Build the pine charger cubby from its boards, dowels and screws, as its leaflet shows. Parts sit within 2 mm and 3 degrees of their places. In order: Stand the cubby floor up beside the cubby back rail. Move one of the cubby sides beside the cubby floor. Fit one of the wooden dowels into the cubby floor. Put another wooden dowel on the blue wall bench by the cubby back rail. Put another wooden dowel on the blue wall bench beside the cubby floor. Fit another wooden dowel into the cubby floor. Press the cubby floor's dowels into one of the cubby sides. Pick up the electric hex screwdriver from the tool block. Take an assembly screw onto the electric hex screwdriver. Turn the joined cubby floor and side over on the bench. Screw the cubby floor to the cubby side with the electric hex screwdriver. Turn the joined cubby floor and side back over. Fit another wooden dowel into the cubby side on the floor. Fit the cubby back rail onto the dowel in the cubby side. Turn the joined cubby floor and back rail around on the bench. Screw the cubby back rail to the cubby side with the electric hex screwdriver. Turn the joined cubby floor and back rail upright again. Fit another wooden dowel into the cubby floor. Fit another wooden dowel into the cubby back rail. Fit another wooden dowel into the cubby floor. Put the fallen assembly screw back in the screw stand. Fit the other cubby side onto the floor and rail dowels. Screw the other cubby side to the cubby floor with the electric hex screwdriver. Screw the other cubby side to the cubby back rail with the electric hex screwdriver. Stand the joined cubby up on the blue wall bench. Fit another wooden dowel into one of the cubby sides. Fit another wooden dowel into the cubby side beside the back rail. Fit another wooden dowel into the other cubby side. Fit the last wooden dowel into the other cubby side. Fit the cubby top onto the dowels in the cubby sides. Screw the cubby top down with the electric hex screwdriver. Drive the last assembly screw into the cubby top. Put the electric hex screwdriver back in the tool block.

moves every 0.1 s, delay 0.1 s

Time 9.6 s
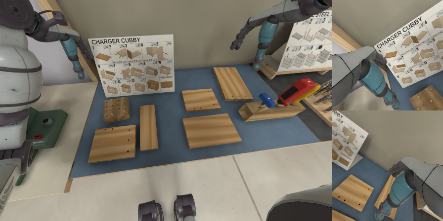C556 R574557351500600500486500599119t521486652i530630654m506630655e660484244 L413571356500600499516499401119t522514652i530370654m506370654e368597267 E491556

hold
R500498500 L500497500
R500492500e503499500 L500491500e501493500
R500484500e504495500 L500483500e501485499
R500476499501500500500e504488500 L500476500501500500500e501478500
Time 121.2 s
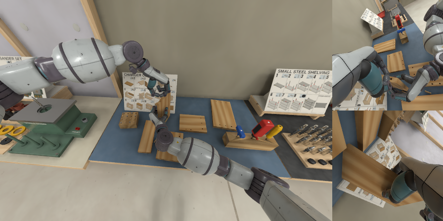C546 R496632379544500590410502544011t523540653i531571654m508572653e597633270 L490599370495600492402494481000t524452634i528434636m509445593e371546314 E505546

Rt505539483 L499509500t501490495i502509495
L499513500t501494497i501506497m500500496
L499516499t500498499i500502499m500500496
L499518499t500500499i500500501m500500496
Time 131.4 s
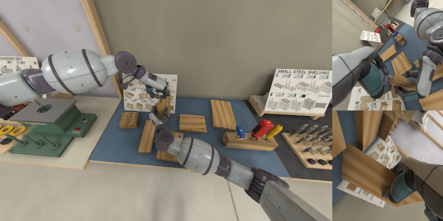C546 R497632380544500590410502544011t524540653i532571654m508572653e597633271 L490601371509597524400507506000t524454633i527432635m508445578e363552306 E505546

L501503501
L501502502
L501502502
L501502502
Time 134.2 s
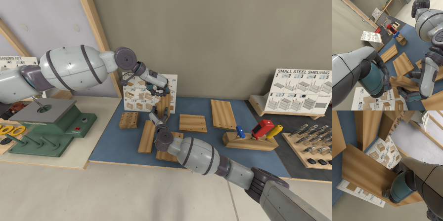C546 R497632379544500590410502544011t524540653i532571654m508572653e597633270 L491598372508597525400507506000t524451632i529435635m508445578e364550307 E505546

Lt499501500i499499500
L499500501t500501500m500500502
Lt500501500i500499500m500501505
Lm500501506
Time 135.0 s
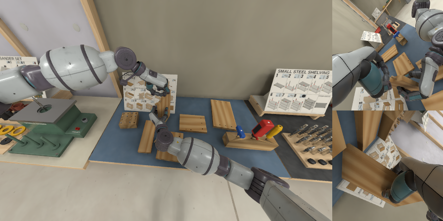C546 R497632379544500590410502544011t524540653i532571654m508572653e597633270 L490598372508597524400507506000t524451632i529435634m508445583e364550307 E505546

L502509501487501502500t500501501i499499501m500500497
L503511502484501502500t500502500m501500500
L503510502484501503500t500501500i500499500m500500503
L502505501490501502500m500500504
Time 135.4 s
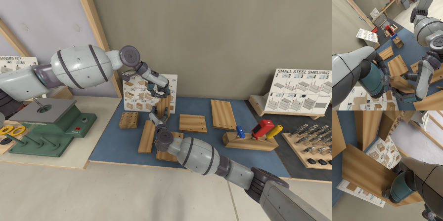C546 R496632379544500590410502544011t524540653i532571654m508572653e597633270 L491601371506600507400505506000t524452632i528434635m509445580e368551311 E505546

Lt501496499i501503498
Lt501493497i501506496m500500501
Lt500498499i500502499m500500496
Lt500501500i499500500m500500496
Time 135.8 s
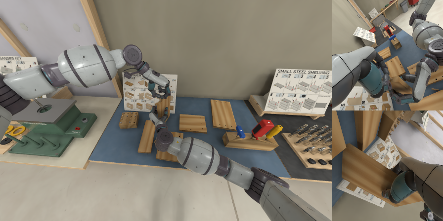C546 R496632379544500590410502544011t524540653i532571654m508572653e597633271 L491602371505600501400504506000t524450631i529435634m509445584e371552313 E505546

Lm500500498
L500501500m500500502
L500504500m500500503
L500508500501499500500m500500503
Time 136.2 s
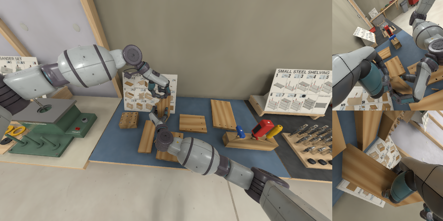C546 R496632379544500590410502544011t524540653i532571654m508571653e597633270 L491602371504600501400504506000t524452632i528434635m509445582e371552313 E505546

L500514501t501497500i501503499m500500503e499502499
L500519501m500501504
L500522501
L500526500m500500503
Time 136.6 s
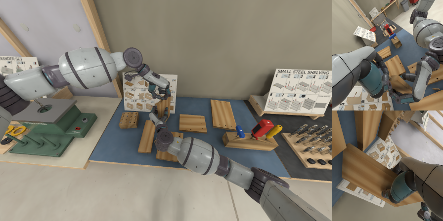C546 R497632380544500590410502544011t524540653i532571654m508571653e597633271 L492605372505600502400505505000t525450629i528433635m509446586e371552314 E505546

Ri497477490m499485492 L500529501t500499503i500505498
L500531501t500498503i500507497
L500528501
R498502502i494476489 Lt500498505i501509497m500500499
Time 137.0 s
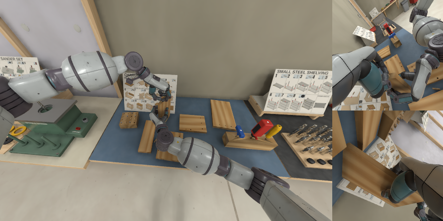C546 R497632380544499590410502544011t526539653i535571654m508571653e597633272 L492608373505600502400505505000t525448626i527431635m509445588e371555314 E505546

hold
Ri497478490 Lt501497505i502511496
Ri504483494
hold
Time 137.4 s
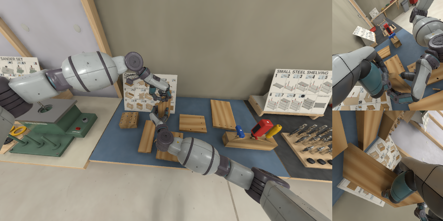C546 R497632380544499590410502544011t525539653i527571654m507571653e597633272 L492608372505600502400505505000t525448626i527431635m509445587e371555314 E505546

Rt503540482i501480492 L499522502t500496504i502512495m500500499
L499511502
L498497502t501495503i503513494m500500498e500493501
L499481501e499487501
Rt502540483i499479491 L500471500t501493499i502512493e499484501
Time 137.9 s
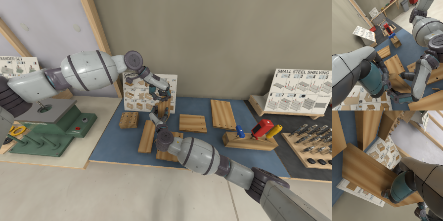C546 R497632380544500590410502544011t525539653i530571654m507571653e597633271 L492606372505600502400505505000t524448629i528433636m509445586e371554313 E505546

L500476499t502491496
L500491500i500510494m500500499
Lt502490496i501511494
Lt503490495i501512493m500500499
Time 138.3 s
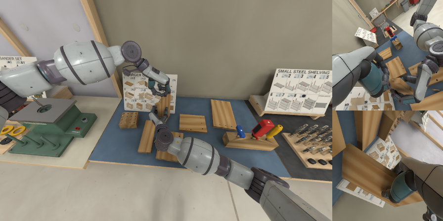C546 R496632379544500590410502544011t525540653i530571654m507571653e597633271 L492598371504600502400504505000t524449631i529436635m509445585e371549313 E505546

Lt502489495m500500499
Lt503488494i502513492
R500500500 L500500500m500500499
Rt501540482m499486493 Lt504488493i503513491
Lt504488493
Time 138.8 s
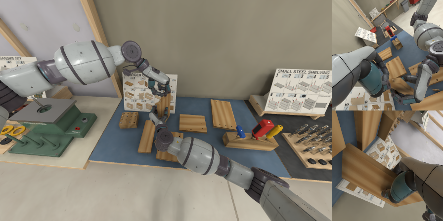C546 R496632379544500590410502544011t525540653i530571654m507571653e597633271 L492598371504600502400504505000t523449632i528436635m509445583e371549313 E505546

Li504512491m500500499
Lt504488492
Rm501485492 Lt503492494i503509493m500500496
L500501499t502496497i503505496
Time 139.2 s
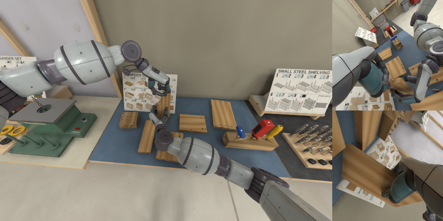C546 R496632379544500590410502544011t525540653i530571654m506571653e597633270 L492598371504600502400504505000t523449631i528436635m509445582e371549313 E505546

L500502499t501501499i501500499m500500497
Rt500539483 Lt500504501i496495502m500499497
Lt500504501m500499500
Lm500500503
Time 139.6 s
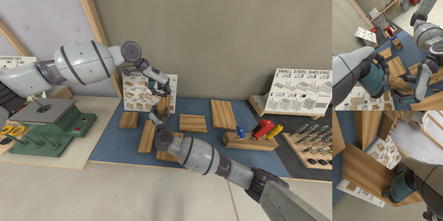C546 R496632379544500590410502544011t525540653i530571654m506571653e597633270 L492598371504600502400504505000t524451631i530434635m509445578e371550313 E505546

Lt501494498i501506497m500501506
L500495500t501492497i501508496
Rt499540483m501485493 L500482500t501497499i500502498m500500506
L501474500t500507502i498492501m500500507
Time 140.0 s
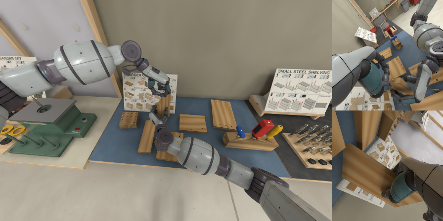C546 R496632379544500590410502544011t524540653i530571654m506571653e597633270 L491597371504600502400504505000t524450631i531436634m509446583e371549313 E505546

L501482499t499511502i497487502m500499508
Lt500510502m500500506
Li498494501
Rt498539482 Lt501501501i499499500
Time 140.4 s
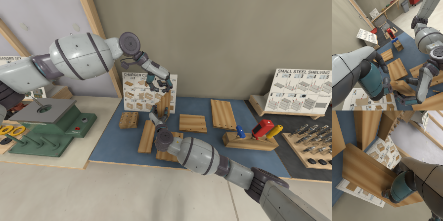C546 R496632379544500590410502544011t524540653i530571654m505571653e597633270 L492591371504600502400504505005t523460633i528423636m509445592e371547313 E505546

Lt500500501i499500501
L500500500t500506508i498492510m499499510
Lt500521518i499472519m498490534
Lt502542519i502460517m497458555
Lt498545511i504459506m498428549
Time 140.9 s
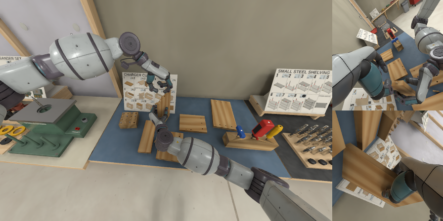C546 R496632379544500590410502544011t524540653i530571654m505571653e597633270 L492591371504600502400504505018t524467642i525412647m508445605e371547313 E505546

Lt499531502i504476499m499435527
Rt497539482i499478490 Lt497514498i502488498m500468505
Lt498505498m500487499
Lm500495500
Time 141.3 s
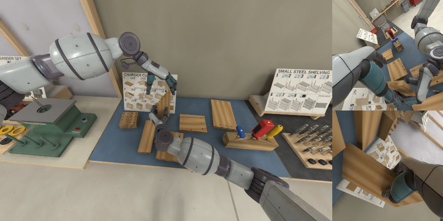C546 R496632379544500590410502544011t524540653i530571654m505571653e597633270 L492591371504600502400504505117t523511653i529372654m506375655e371547313 E505546

hold
Lt500501500
hold
hold
